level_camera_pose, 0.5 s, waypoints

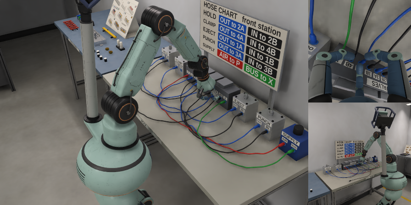R 238 940 1408, 31 93 18, -51 1 86, 26, tips 0 -21 132, 18 11 133, -18 10 132. Base. Camera 1004, -4 56 83, 100 7 0
R560735602531593518449501586026t500500500i500500500m500500500 B500500500

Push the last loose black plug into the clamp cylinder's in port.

R533731614523595519440499580024t500502500i500499500
